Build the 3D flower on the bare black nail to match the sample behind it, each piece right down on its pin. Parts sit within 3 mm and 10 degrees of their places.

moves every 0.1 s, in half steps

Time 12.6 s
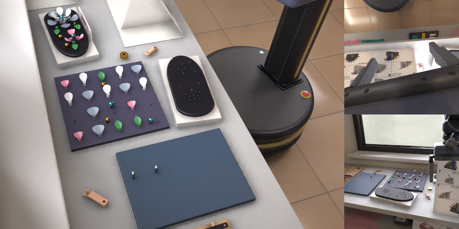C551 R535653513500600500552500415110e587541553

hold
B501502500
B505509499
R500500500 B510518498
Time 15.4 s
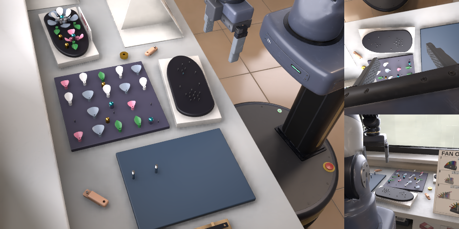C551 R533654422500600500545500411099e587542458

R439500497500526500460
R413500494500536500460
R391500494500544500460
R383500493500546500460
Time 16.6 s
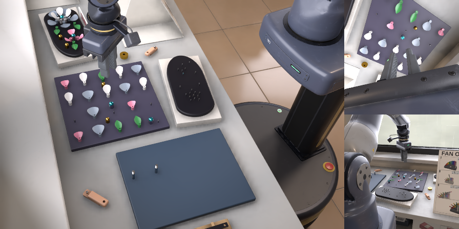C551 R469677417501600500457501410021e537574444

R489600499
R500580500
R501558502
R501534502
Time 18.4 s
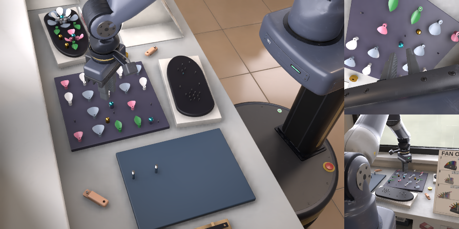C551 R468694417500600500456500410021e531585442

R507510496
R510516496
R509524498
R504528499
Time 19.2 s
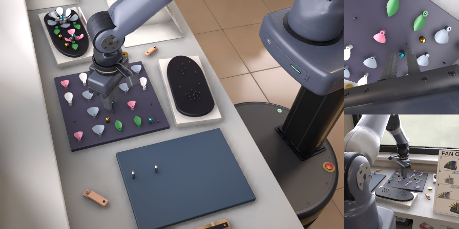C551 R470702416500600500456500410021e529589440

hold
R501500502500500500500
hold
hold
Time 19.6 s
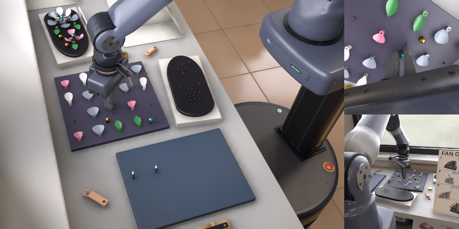C551 R469702416500600500456500410011e529589440

R501494502
R501484502
R501464502
R504450502
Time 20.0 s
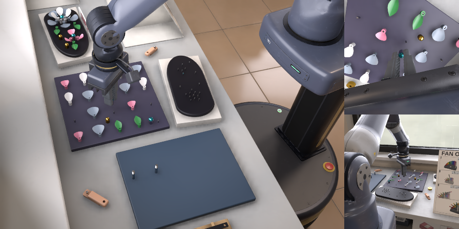C551 R470699416500600500456500410011e530587441

R518450503500498500500
R539458506500494500500
R570472511500488500500
R597488514500486500500
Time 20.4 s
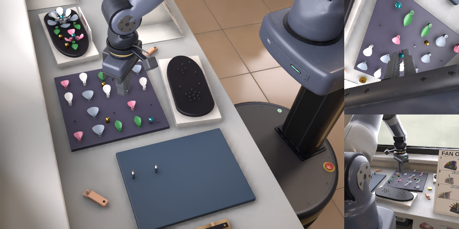C551 R481690418499600500462499408011e537576442

R612496514500484500500
R615498514502482499500
R619498516502482499500
R617498516499484498500
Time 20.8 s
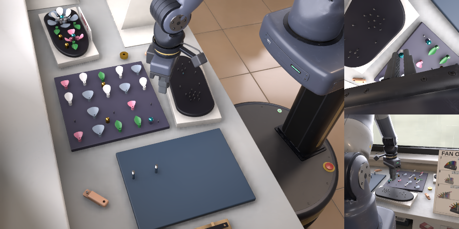C551 R503690421499600500473500404011e548564443

R604496516499486498500
R588498514502486499500
R559498507502490499500
R530498504
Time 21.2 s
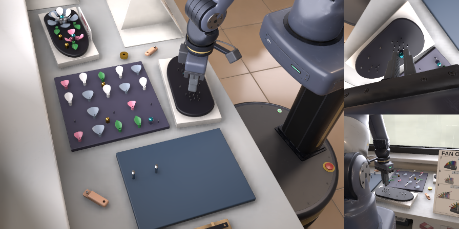C551 R521690423499600500482500402011e557558443

R511500504
hold
hold
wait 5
R498502501
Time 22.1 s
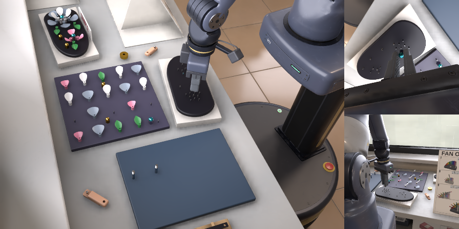C551 R523690423500600500482500402011e557558443

R500508503503498500500
R503514503507498499500
R503520503507500499500
R500518503504500499500
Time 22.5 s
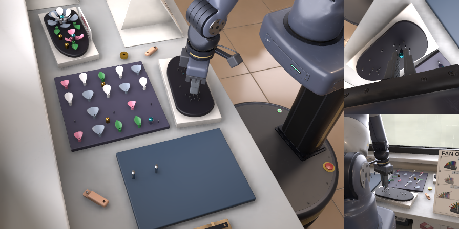C551 R523693424500600504483504402011e555560441

R500514503
R501510502
R501508502
R501504502
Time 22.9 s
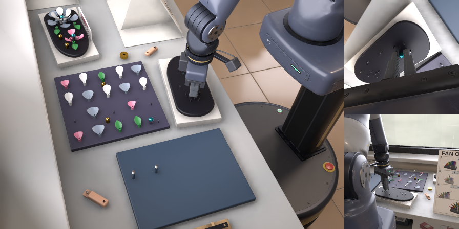C551 R523696424501600505483505402011e553562440

R501502502
hold
hold
R501502502
R501504502
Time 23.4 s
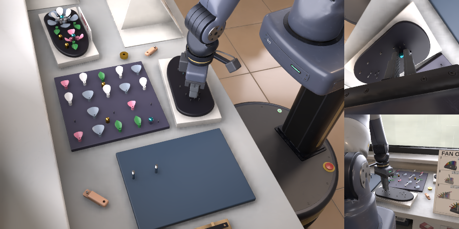C551 R523697424501600505483505402011e553562440

R501504502
R500504500
hold
R501500502500500500510
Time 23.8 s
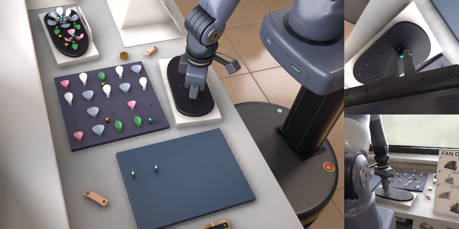C551 R523697424501600505483505402011e552563439

R501498502500500500506
hold
hold
hold
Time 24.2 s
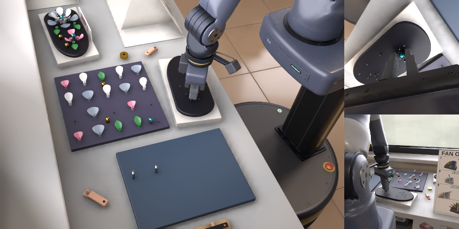C551 R523697424501600505483505402017e552563439

R498496501
R498492501
R500486500
R496482498
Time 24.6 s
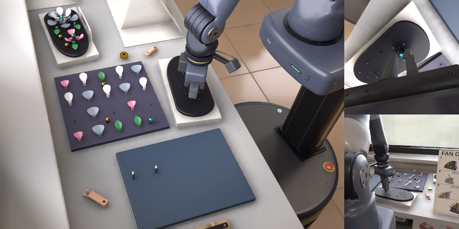C551 R522696424501600505483505402017e553562440

R474484483499494498500
R446490465497490500504
R424496449496486501500
R416500443496484501500
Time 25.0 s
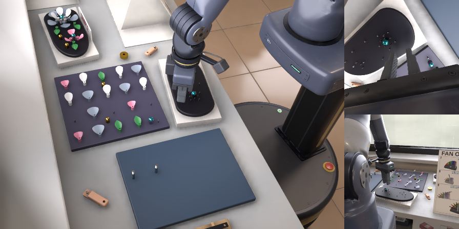C551 R512693416501600503490503401021e551564438

R413500443494484502500
R423502448493484501500
R450510467496490501500
R476516484498496501500
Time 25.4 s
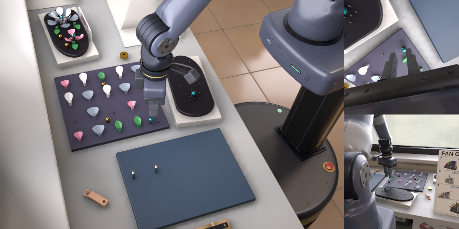C551 R496695406500600500500500400021e544573434

R493514495
R498508501
R501504502
hold
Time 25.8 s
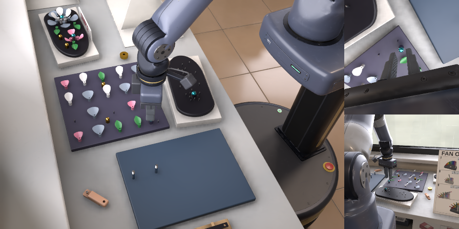C551 R495697405500600500501500400021e542575433

hold
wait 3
R503498503
hold
hold
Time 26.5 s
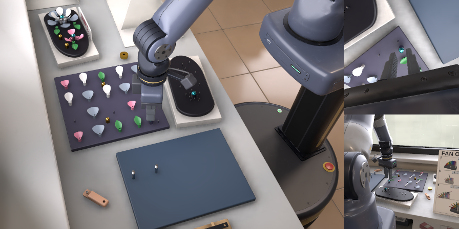C551 R495697405500600500501500400021e542575433

hold
R501500502
R501504502
R501512502
R501518502
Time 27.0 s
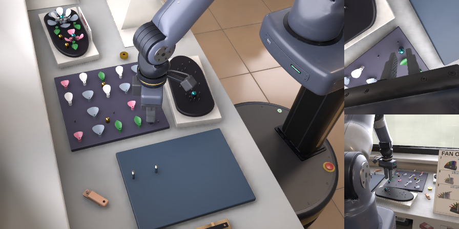C551 R495699405500600500501500400021e542576433

R501520502
R501518502
R501512502
R501506502500498500479
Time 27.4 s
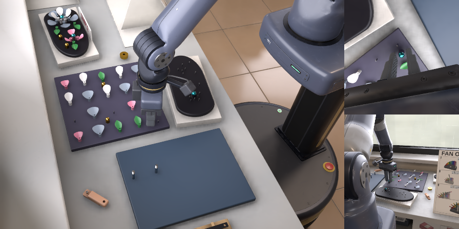C551 R495702405500600500501500400021e540578432

hold
hold
hold
hold
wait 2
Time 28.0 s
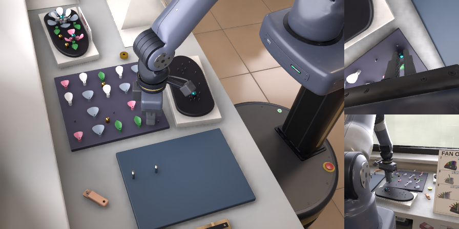C551 R495703405500600500502500400011e540578432

R501492502
R501484502
R504466505
R506452510500502500500
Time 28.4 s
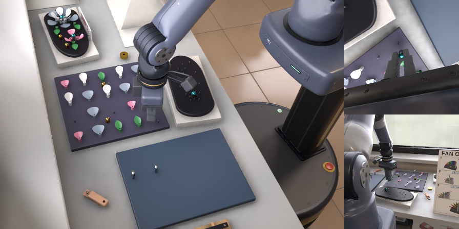C551 R496698405500600500502500400011e542576433

R517452535500506500500
R531464563500508500500
R542480588500512500500
R551492602500514500500
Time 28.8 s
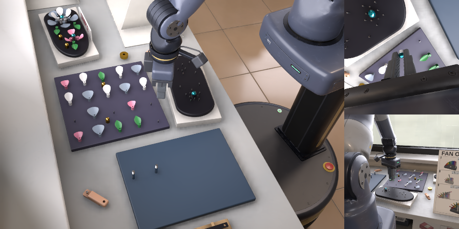C551 R503692420499600500494500400011e547566441

R554496609500514500500
R553498607500514500500
R548498599502512499500
R541498581502510499500
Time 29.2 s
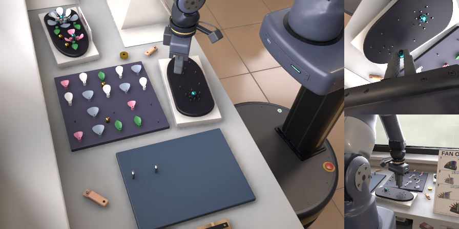C551 R513691442500600499484499401011e551559453

R526500552
R512500524500504500500
R502500506
hold
hold
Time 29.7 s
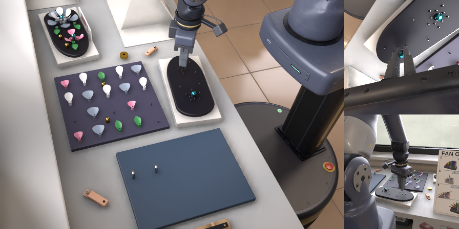C551 R516692447500600499482499402011e552558457

hold
hold
hold
R500500500
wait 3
R500502500
R500506500502500499500
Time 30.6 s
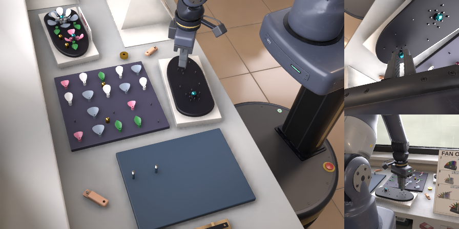C551 R516692447500600499482499402011e551558457

R500510500
R503514500
R503514500
R501510502
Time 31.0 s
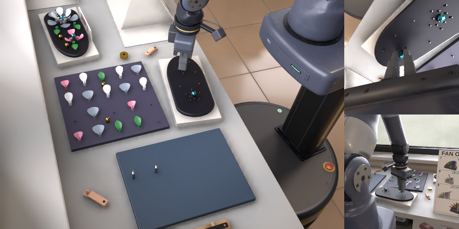C551 R516695447500600500482500402011e549560456

R498508501
R500508500
hold
R501502502
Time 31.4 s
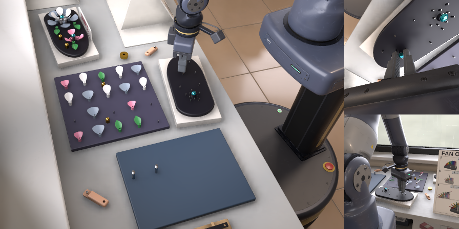C551 R516696447500600500482500402011e548561455

hold
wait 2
R501500502
R501502502
R500504500500498500500
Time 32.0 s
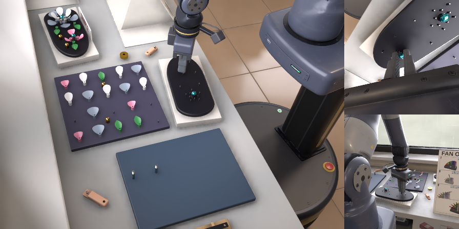C551 R516697447500600500482500402011e547561455

R500504500
hold
R501502502500500500510
R503500500500500500506
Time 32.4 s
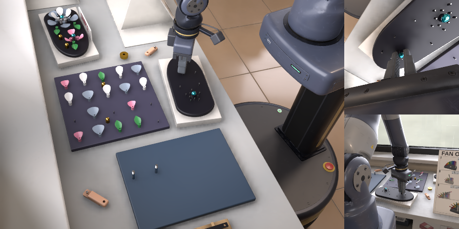C551 R516698447500600500483500401016e547562455

hold
hold
hold
R501496502
R501492502
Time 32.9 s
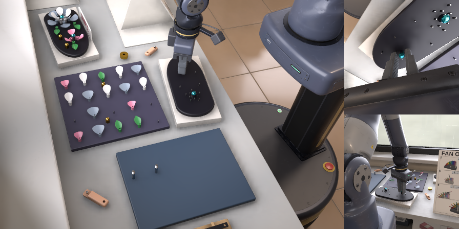C551 R516697447500600500483500401017e547562455

R498486501
R497480500500504500500
R486484496500516500500
R470490489500534500519
